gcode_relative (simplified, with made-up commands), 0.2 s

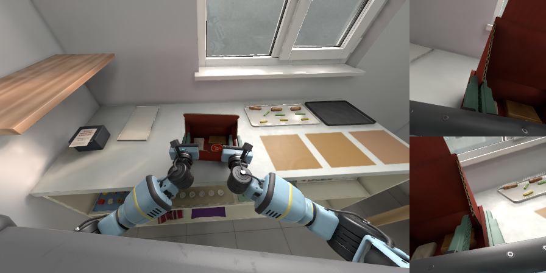R 592 -90 106, 100 -1 -9, -1 -100 -3, 24. L 589 122 107, 99 8 -8, 8 -100 4, 2. Base. Head 5 46. Camera 166 7 549, 69 6 -72, 9 -100 0

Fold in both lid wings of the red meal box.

T1 G91 G1 X-29.0 Y-1.2 Z6.2 A-1.2 B0.3 C0.8 S24.3
T2 G91 G1 X0.0 Y0.0 Z0.0 A0.0 B0.0 C0.0 S0.0
